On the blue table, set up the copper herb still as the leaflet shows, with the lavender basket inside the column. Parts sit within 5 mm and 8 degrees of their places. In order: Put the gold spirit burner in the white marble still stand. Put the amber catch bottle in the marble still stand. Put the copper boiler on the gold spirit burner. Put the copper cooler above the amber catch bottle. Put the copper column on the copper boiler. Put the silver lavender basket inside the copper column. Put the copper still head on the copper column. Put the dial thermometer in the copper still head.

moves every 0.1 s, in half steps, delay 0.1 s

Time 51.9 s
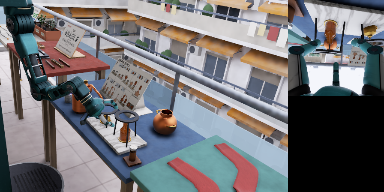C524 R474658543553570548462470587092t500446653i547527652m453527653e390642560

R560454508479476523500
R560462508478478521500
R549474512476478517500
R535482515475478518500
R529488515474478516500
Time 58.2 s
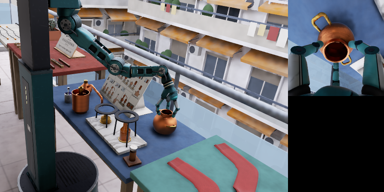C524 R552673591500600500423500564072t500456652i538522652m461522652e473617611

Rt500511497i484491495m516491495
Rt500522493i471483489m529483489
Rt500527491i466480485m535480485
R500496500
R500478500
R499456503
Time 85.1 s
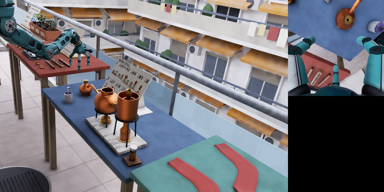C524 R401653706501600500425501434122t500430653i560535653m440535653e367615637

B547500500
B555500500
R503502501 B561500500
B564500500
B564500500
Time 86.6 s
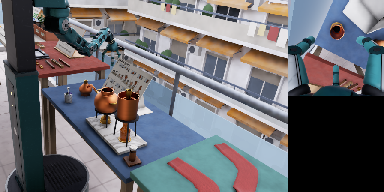C524 R452654746500600500424500435122t500430653i560535653m440535653e416615675

hold
R508506499500506500500t500503500i498499500m502499500
R511508494500514500500t500509500i494496500m507496500
R516510492500520500500t500512500i490494500m510494500
R522518490500522500500i490494500m510494500
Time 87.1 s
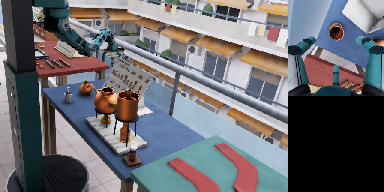C524 R453655745500600500420500440113t500436653i557533653m444532653e416614675

R528538490500510500500t500506500i490494500m510494500
R528556490500496500500t500503500i490494500m509495500
R520552491500486500500t500504500i496498500m504498500
R509536495500482500500t500506500i496498500m504498500
R506524498502484499500t500503500i499500500m501500500
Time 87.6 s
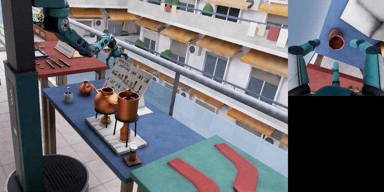C524 R460667743500600499421499439087t500446653i544525653m456525653e419617673

R504518499502488499500t500500499i493496499m507496499
R502510499500492500500t500501500i498499500m502499500
Ri498499500m502499500
R500500500t500508499i495497499m505497499
Rt500504500i501501500m499501500
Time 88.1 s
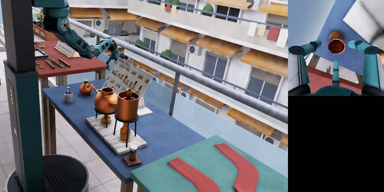C524 R460670743500600500425500434080t500448653i540523653m459523652e419618672

hold
hold
hold
hold
R497516499t500503500i498499500m502499500
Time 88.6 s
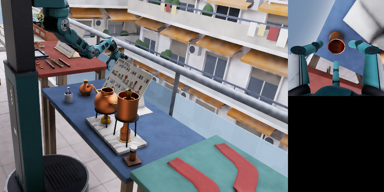C524 R460670743500600500425500434079t500452653i541524653m459524652e419618671

R495532498i496498500m504498500
R496542499t500502500i498499500m502499500
R498540501t500503499i496498499m504498499
R500534500t500500499i501500500m499500500
R499526498t500499500
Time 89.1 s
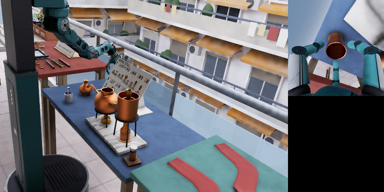C524 R459679743500600499425500434071t500456652i538522652m462522652e419618671

R500514500t500499500
hold
hold
hold
Rt500505500i495497500m505497500
Rt500511500i490494500m510494500
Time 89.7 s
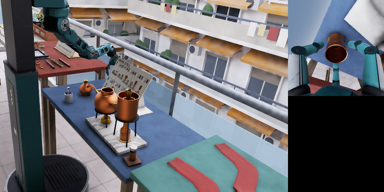C524 R459681743500600500425500434073t500455652i539522653m461522652e419618671

Rt500512500i490494500m510494500
Rt500508500
Rt500507498i490494497m509495497
Rt500516494i477487490m522487491
Rt500526489i467481482m533481482
Ri467481482
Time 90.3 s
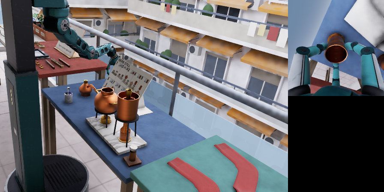C524 R459681743500600500425500434053t500466652i531518652m470518652e419618671

R500486500
R498466501
R494440507
R487418516
R482402520500502500500
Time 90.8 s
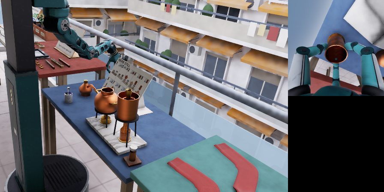C524 R458670744500600500425500434053t500466651i530518652m470517652e418618672

R483394517
R492392507500502500500
R505390496501504502500
R517390483499506503500
R525392474498506501500
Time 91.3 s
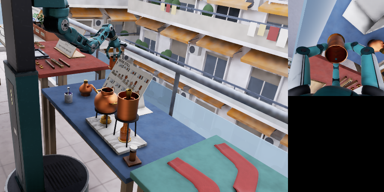C524 R458638744499600500422500437053t500466651i530518652m470517652e420609677

R529394470498508501500
R531396467500508500500
R532398465500508500500
R534398464498508501500
R534406464498510501500
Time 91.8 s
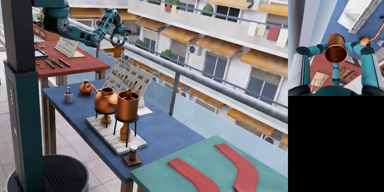C524 R465613736499600500418500442053t500466651i530518652m470517652e428597680

R531422463498512501500
R527442464500510500500
R524460468500510500500
R516476479
R507490491498504501500
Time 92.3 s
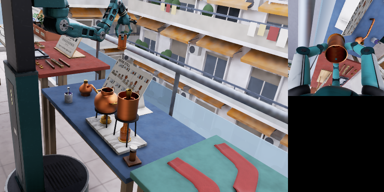C524 R472599727499600500413499450053t500466651i530518652m470517652e434589680

hold
hold
hold
hold
hold
B496500494
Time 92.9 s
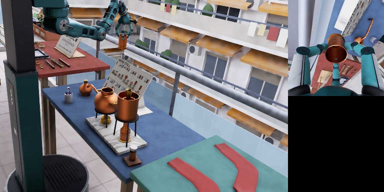C524 R472599727499600500413499451053t500466651i530518652m470517652e434588680

B490500485
B483500473
R497494492 B476501462
B470501451
R500496494 B464502444
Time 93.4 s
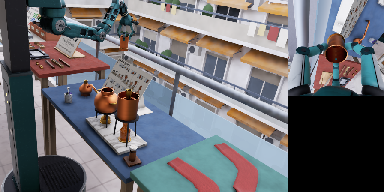C524 R479599710499600500408499461053t500466651i530518652m470517652e434588667

B460502437
B455503431
R497496499 B452503426
B450504422
B450504421
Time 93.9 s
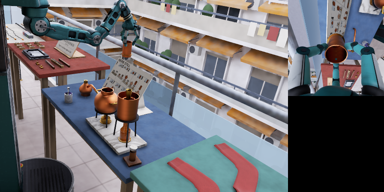C524 R484599671499600500401499483053t500466651i530518652m470517652e430588636

B449504422
Ri467482483m532483483 B450504424
Ri467482483m532483483 B452504426
Ri467482483m532483483 B455503431
Ri467482483m532483484 B459503438
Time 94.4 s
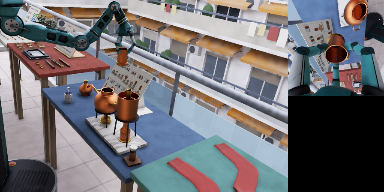C524 R476599618499600501401499515053t500466651i530518652m470517652e416588605

Ri467482483m532483484 B464502445
Ri467482483m532483484 B470502453
R501500504i467482483m532483483 B476502463
Ri467482483m532483483 B482501473
R503500503i467482483m532483483 B489501485
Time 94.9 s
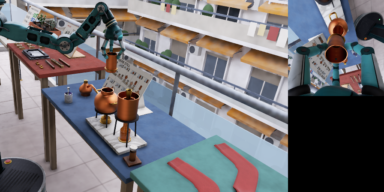C524 R466599593499600501405499531053t500466651i530518652m470517652e404588589

R502500506i467482483m532483484
Ri467482483m532483484
Ri467482483m532483484
Ri467482483m533483483
Ri467482483m533483483
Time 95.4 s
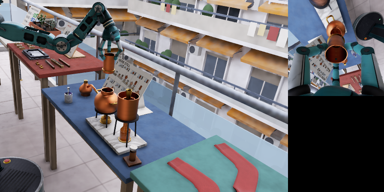C524 R465599592499600501405499532053t500466651i530518652m470517652e403588589

Ri467482483m533483484
Ri467482483m533483484
Ri467482483m533483484
Ri467482483m533483483
Ri467482483m533483483
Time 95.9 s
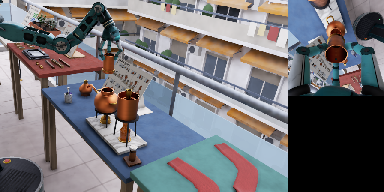C524 R465599592499600501405499532053t500466651i530518652m470517652e403588589

R497502499i467482483m533483484
R497518499i467482483m533483484
R500538500i467482483m533483484
R500556500i467482483m533483483
R500566500i467482483m533483483
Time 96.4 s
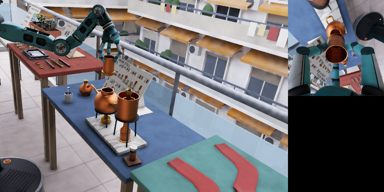C524 R465605592499600501405499532053t500466651i530518652m470517652e401594589

R499564498i467482483m533483484
R499556498i467482483m533483484
R499542498499500498500i467482483m533484484
R498530501i467482483m533484483
R498514501i467482483m533484483
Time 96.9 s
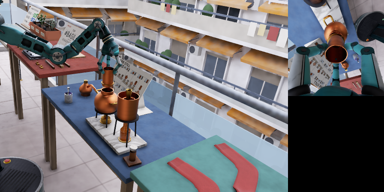C524 R464620591500600500405499532053t500466651i530518652m470517652e397604588

R500504500i467482483m533484484
Ri467482483m533484484
Ri467482483m533484484
Ri467482483m533484484
Ri467482483m533484484
Ri467483483m533484484
Ri467483483m533484484
R498500501i467483483m533484484
R499506503i467483483m533484484
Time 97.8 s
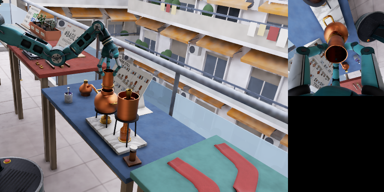C524 R465621591500600500405500532053t500466651i530518652m470517652e397605588

R499514503i467483483m533484484
R498518501498500501500i467483483m533484484
R498520501i467483483m533484484
R500522500i467483483m533484484
R500522500i467483483m533484484
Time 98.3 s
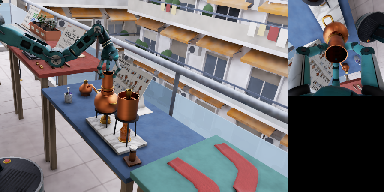C524 R464626592499600499405499532053t500466651i530518652m470517652e396608588

R499514498i467483483m533484484
Ri467483483m533484484
Ri467483483m533484484
Ri467483483m533484484
Rt500517494i476487490m524488490
R500498500t500505499i492496498m508496498
R500496500t500499500i501500500m499500500
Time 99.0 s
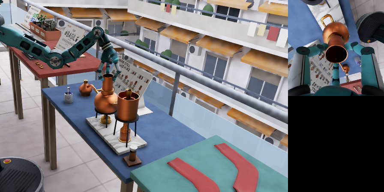C524 R464628592499600500405500532053t500466652i531518652m470518652e395609588

Rt500499500
Rt500499500i501501500m499501500
Rt500498500i501501500m499501500
Rt500494500i505503500m495503500
Rt500491500i507504500m493504500
Rt500493500i506503500
hold
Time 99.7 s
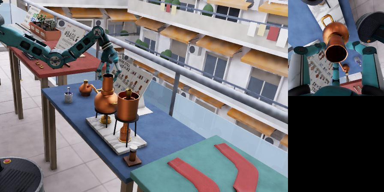C524 R464628592499600499405500532069t500457652i537522652m463521652e395608588

R500492500
R498470501
R493454511499498498500
R479448531499496498500
R466454553500492500500
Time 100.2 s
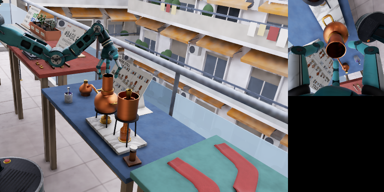C524 R463621593500600499405500531074t500455652i539523652m461523652e396605590

R452470573501488502500
R440494580501484502500
R433520573500484500500
R430538564500484500500
R430550558501486502500
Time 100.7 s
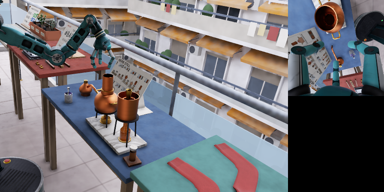C524 R448619612501600499402501519074t500455652i539523652m461523652e389613601

R430556553501486502500
R431560551501486502500
R433560550501486502500
R432562548500486500500
R432562548500486500500
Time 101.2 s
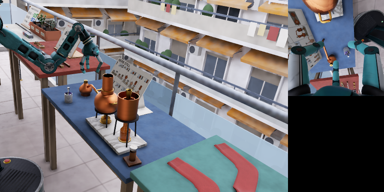C524 R428636628501600500400501505074t500455652i539523652m461523652e372628606

R431562549501486502500
R431562549501486502500
R432562548500486500500
R432562546500486500500
R432560546501486502500
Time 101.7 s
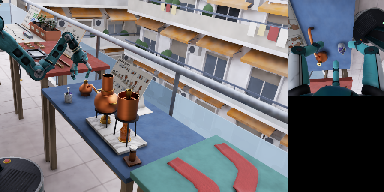C524 R409653641501600499400501491074t500455652i539523652m461523652e355639606

R436558545501488502500
R444552540500488500500
R454542532502490499500
R466530523502494499500
R478520516501496502500
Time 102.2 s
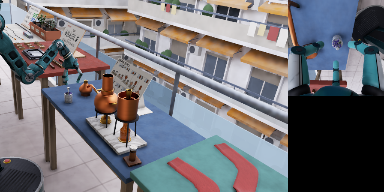C524 R396665650501600500402501482074t500455652i539523652m461523652e344644604

R490510508
hold
R500500500
hold
hold
R499522498t500504500i496498500m504498500
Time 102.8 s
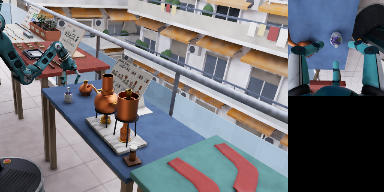C524 R394667652500600500402500481074t500455652i539523652m461523652e343644604

R501542496502498499500t500509500i491495500m508495500
R501544496t500511500i490494500m510494500
R499534498t500511500i490494500m510494500
R500520500t500511500i490494500m510494500
Rt500511500i490494500m510494500
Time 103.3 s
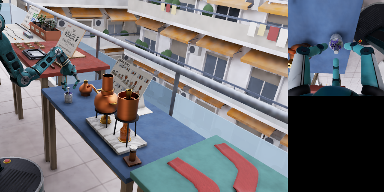C524 R394676651500600501402500480047t500469652i527516652m472516652e341646600

Rt500501500i498499499m502499499
Rt500504499i493496498m506496498
Rt500503500i497498500m503498500
Rt500503501m502499501
Rt500503501m502499501
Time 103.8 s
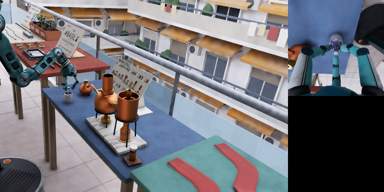C524 R394676651500600501402500480030t500476652i520511652m479512652e340646599

Rt500502499i496498499m503498499
Rt500503500i497498500m503499500
Rt500505500i496498500m503498500
Rt500503501i497498501
Rt500504500i496498500m503498500
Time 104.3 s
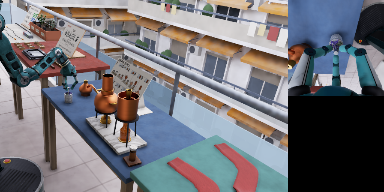C524 R394676651500600501402500480021t500481652i516509653m483510652e340646599

Rt500505500i496498500m503498500
Rt500505500i495497500m503498501
Rt500505500m503498500
Rt500505500i496497500m504498500
Rt500505500i499500500m505497500
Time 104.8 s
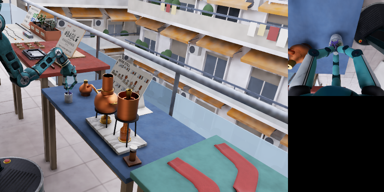C524 R394676651500600501402500480011t500487653i511507653m486508653e340646599

Rt500502499i497498498m502499499
Rt500505497i492495495m506496496
Rt500507495i489494493m509495494
R500494500t500507496i490494495
R500478500
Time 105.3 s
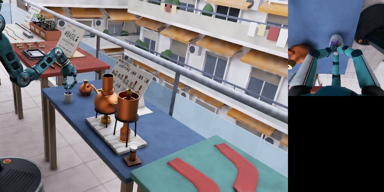C524 R394675651500600501402500480009t500488652i510506652m488507652e341646600

R504462499500502500500
R514458493500504500500i491495495
R520464491
R512480493t500507497i490494494m509495495
Rt500508496i489493493m511494494
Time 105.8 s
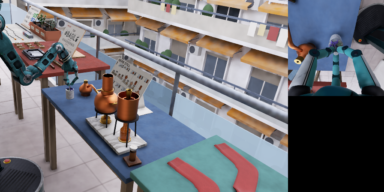C524 R397667650500600501402500482009t500488652i510506652m488507652e344644602

Rt500509496i488493493m512493494
Rm512493493
R508492497500502500500
R526474488500506500500t500509495
R545456477498510501500
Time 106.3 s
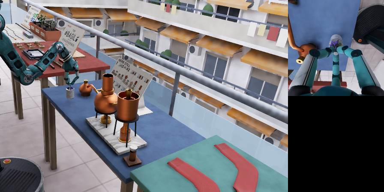C524 R399665649500600501401500484008t500488652i510506652m488507652e346643603

R563440468498512501500
R572432465500514500500
R576426464500514500500
R574426462500514500500
R571424461499514498500
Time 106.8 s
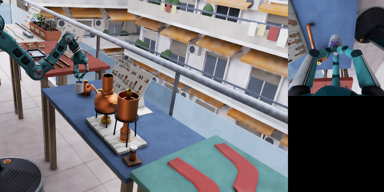C524 R420645638500600501400500497008t500488652i510506652m488507652e363634608

R569422462499514498500
R567420463500512500500
R564420460500510500500
R563418458500510500500
R561416458499512498500
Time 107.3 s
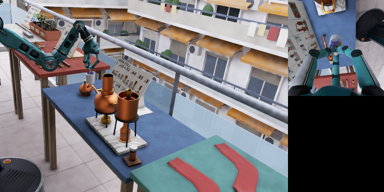C524 R436625629500600501400500507008t500488652i510506652m488507652e381618608

R560414459499512498500
R560414459500510500500
R559416457500508500500
R558416455499510498500
R559418453499510498500
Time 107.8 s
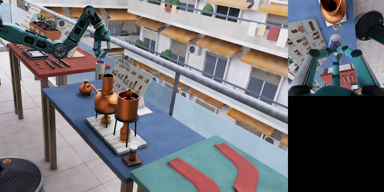C524 R452602617500600500401500517008t500488652i510506652m488507652e396596605

R557424447499512498500
R552440434500514500500
R543464425502514499500
R523498423501512497500
R507522431499510498500
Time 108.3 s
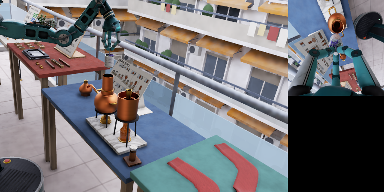C524 R464591597500600501404500529008t500488652i510506652m488507652e404581594

R499526449500508500500
R499518468500506500500
R499510485
hold
hold
